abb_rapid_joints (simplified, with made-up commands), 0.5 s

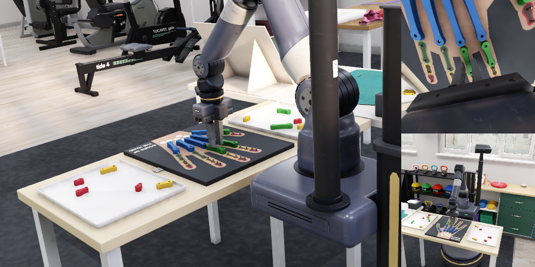R joints -5 35 105 0 40 3, 436 33 843, 0 0 -100, 3 -100 0, 17. Torso joints 470. Base. Camera -728 968 1375, 75 -57 -32, -63 -77 -10
MoveAbsJ [-4.9,34.6,105.0,0.1,40.3,3.1], v10, fine, tool0;
g_MoveTo 16.8;
Set_torso [470.2];
Set_base [0.0,0.0,0.0];

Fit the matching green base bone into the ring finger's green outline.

MoveAbsJ [6.7,31.9,103.9,0.1,44.2,-21.2], v200, fine, tool0;
g_MoveTo 19.8;
Set_base [0.2,-0.1,0.0];
